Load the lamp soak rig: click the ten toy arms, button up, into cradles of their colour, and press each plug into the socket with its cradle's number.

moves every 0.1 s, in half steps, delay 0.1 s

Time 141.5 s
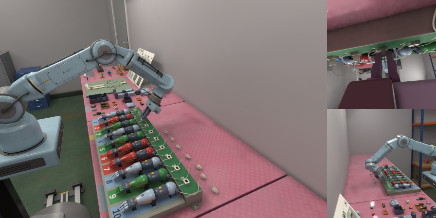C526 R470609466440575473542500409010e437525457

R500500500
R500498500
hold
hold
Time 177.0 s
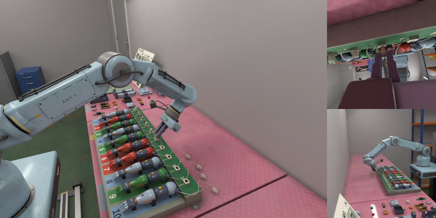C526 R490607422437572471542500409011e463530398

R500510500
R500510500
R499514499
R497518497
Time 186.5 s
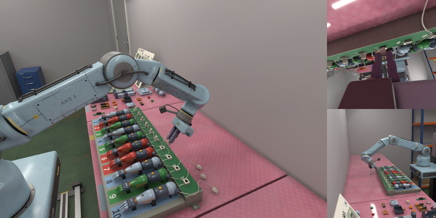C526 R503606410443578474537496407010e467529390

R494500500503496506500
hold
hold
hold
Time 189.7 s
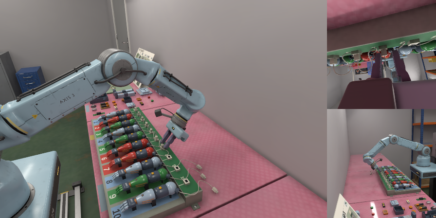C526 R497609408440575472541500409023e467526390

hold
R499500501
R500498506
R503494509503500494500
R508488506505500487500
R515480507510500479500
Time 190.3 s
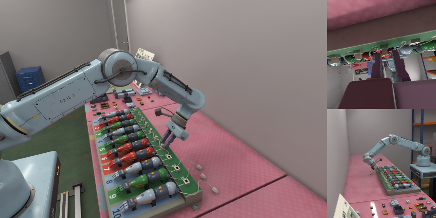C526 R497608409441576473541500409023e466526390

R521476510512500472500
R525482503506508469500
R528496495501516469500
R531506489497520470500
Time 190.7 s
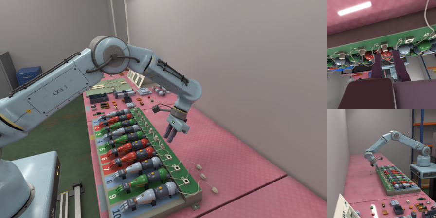C526 R501604410456587479539497408023e462516389

R529510489495520472500
R529510487494522470500
R529510487492524472500e483490517
R530510485492524472500e483494519
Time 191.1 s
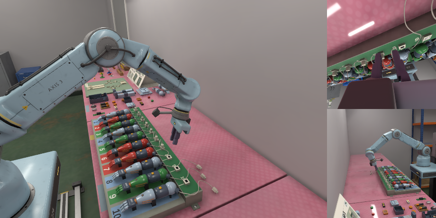C526 R508606407474594481523486404023e459512390

R529512487492522472500
R530510485494522470500
R529510487494522470500
R529510487494522473500
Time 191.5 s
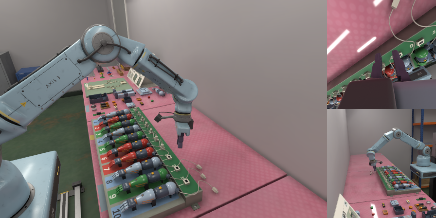C526 R514608404491597478501478402023e455511394

R530510485494522473500
R529510484492524472500
R527512485492522472500
R529514487494522470500
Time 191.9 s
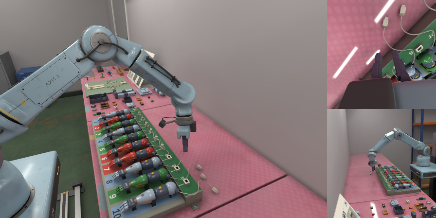C526 R521610400507596473479475406023e452513399

R530512485494522470500
R529512484492524472500
R527514485494524473500
R526514484494522473500
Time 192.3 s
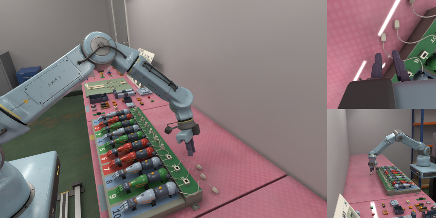C526 R527613397522591465458476413023e450518406

R524510485494520476500
R520508489495514480500
R513506493498510486500
hold
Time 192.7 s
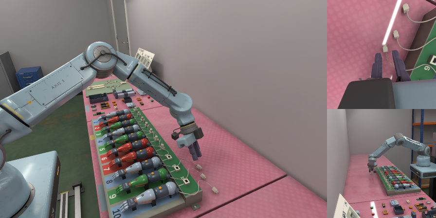C526 R532615394532584457442482421023e448526412

hold
hold
R499510499499500499500
R499522496499502499500
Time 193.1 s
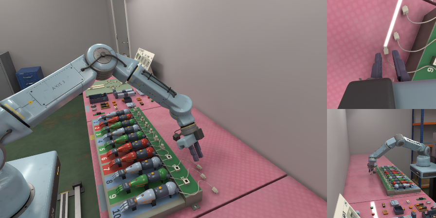C526 R533615393534583456439483422023e447527413

R497530494
R496528493500502500500
R494524494
R496518496
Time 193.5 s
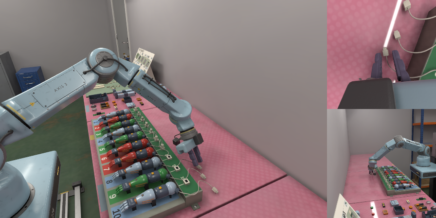C526 R532621392534582455438483423023e448531415

R499510499
hold
R500500500
R500500500500502500477
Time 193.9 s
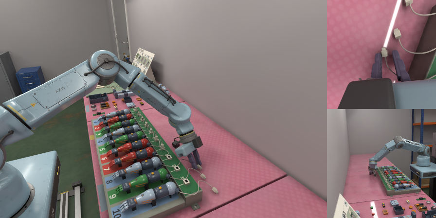C526 R532623392534582455438483423023e448532415

hold
R500500500
hold
hold
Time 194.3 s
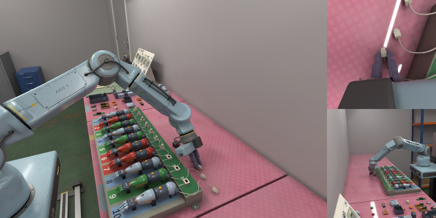C526 R532623392533582454437483424011e448533415

hold
hold
hold
R501480501499498501500
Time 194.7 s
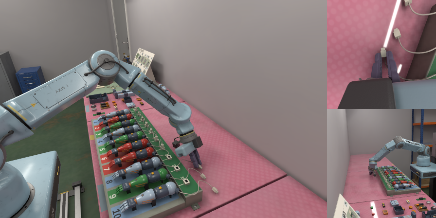C526 R532623392533582454437483424011e448533415

R501464504500496506500
R496462507502492514500
R491472505505486523500
R489478505508482528500
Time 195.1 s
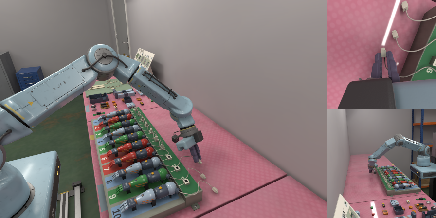C526 R531617393529585457443479421011e448527412

R486482505508482531500
R486484505508482531500
R486484505508480531500
R484484504506480533500
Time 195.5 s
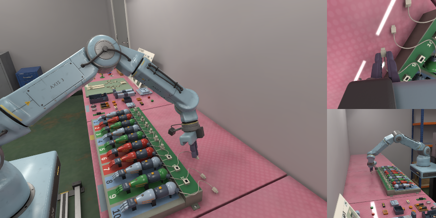C526 R528613394514593465460473412011e453519403

R484486504506482533500
R484486504508482531500
R484484504508482531500
R483486502508480531500
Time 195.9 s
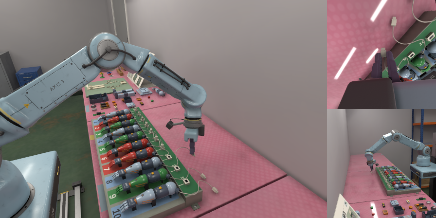C526 R524609395496596471480471406011e458517395

R483490502506480533500
R479494501506482533500
R476498501508482531500
R476498498508482531500
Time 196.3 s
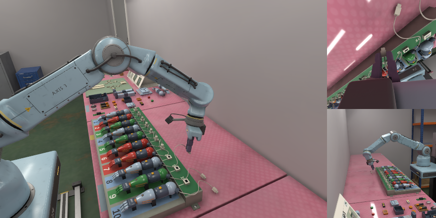C526 R520607396476594475501474403011e463519389

R476498498508482531500
R476498498506480533500
R476498498506480533500
R476498501508482531500
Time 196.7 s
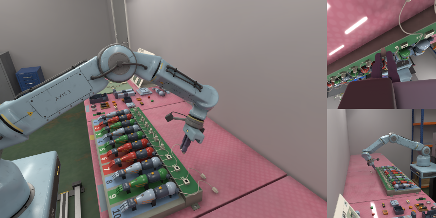C526 R515607395458587475520483404011e467523386

R476498498508482531500
R477498497506482530500
R479498498506484527500
R483498500505486523500
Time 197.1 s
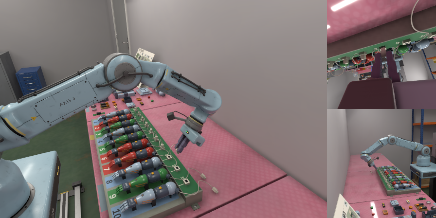C526 R509606395441576473537496407011e471529384

R490500498504490516500
R496500498501496507500
hold
hold
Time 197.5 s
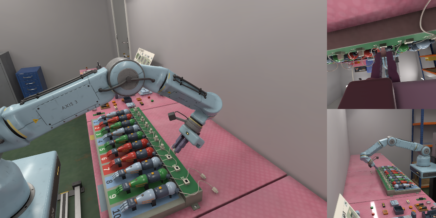C526 R508606395437572472541501409011e472531384

hold
R492500497
R483502494
R480502491
R480502491497500500500
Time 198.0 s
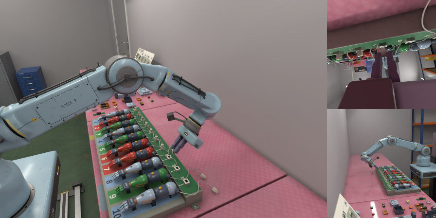C526 R506606394437572472541501409010e471529384

R485502493
R490504496
R497506497
R500506500
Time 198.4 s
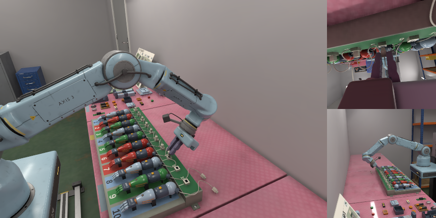C526 R502607393437572471541500409010e470526384

R500510500
R500512500
R500514500
R499518499
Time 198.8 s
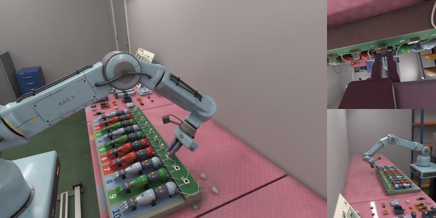C526 R502608393437572471541499409010e470527384

R497522497
R496524498
hold
hold
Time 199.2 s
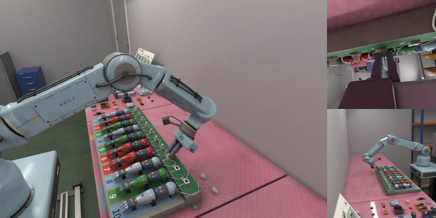C526 R502609393437572471541499409010e471528384

R499508499
R500500500500500500500
R500498500
hold
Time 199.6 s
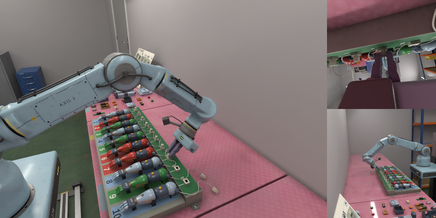C526 R502609393437572471541499409010e471528384

hold
R500498500500500500512
hold
hold
hold
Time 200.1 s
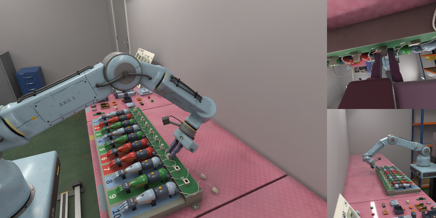C526 R502609393437572471541499409023e470527384

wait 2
R500498503
R500496506
R504494507503500494500
R510490507505500487500
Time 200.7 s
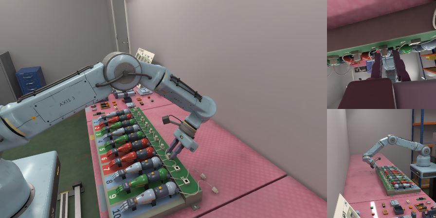C526 R502609393437572471541499409023e470527384

R515480507509500480500
R521474510512500472500
R524474505506506469500
R527476499501514469500
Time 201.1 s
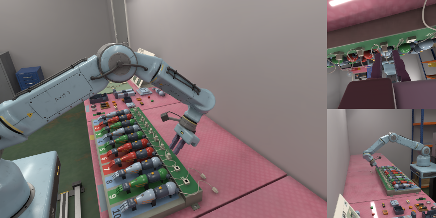C526 R506605395448582476541499409023e467520383

R526480495496520473500
R526482489494522473500
R526482489491522473500
R526482489491524473500
